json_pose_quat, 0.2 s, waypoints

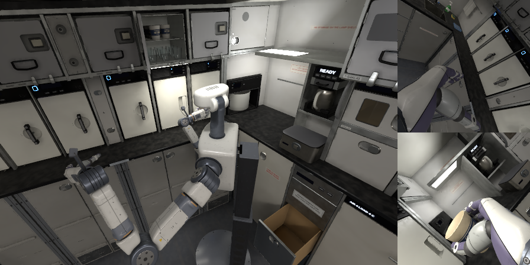R 228 -536 1357, -10 -99 5, -97 10 20, 56, tips 15 9 124, 21 81 125, 4 79 125, -12 77 122, -28 78 109. L 563 302 1466, 40 -89 -23, -85 -45 26, 96, tips 15 12 123, 21 -106 124, 4 -106 125, -13 -107 122, -28 -104 102. Base. Camera -52 760 1943, 21 -82 -52, -97 -22 -5
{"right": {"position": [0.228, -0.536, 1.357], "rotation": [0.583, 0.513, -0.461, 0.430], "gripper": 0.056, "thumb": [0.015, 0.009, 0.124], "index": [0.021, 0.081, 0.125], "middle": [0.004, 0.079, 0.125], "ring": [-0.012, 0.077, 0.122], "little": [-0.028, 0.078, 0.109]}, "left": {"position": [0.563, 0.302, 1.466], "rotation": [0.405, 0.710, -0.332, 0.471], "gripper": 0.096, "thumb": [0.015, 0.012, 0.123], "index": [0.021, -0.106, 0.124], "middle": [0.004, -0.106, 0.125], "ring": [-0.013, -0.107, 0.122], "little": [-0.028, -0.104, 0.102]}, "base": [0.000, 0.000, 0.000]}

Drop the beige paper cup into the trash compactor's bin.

{"right": {"gripper": 0.042, "thumb": [0.015, 0.013, 0.124], "index": [0.021, 0.079, 0.125], "middle": [0.004, 0.078, 0.125]}, "base": [0.000, 0.000, -0.069]}
